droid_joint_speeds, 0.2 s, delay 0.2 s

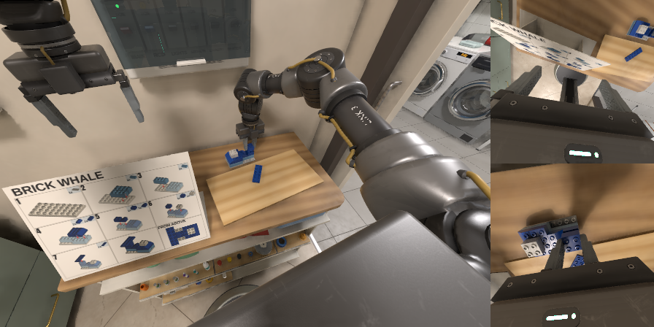R joints 99 20 -124 62 -66 22 -46, 649 -289 72, 0 0 -100, 0 -100 0, 30. L joints 156 -1 -146 96 -27 61 -173, 497 101 402, 0 0 -100, 0 -100 0, 110. Torso joints 744. Head -24 48. Camera 122 -32 598, 61 -27 -74, -41 -91 0

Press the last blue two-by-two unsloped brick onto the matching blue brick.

[-0.01, 0.01, 0.01, 0.02, 0.00, -0.01, 0.01, 0.82, 0.00, 0.00, 0.00, 0.00, 0.00, 0.00, 0.00, 0.00, 0.000, 0.00, 0.00]
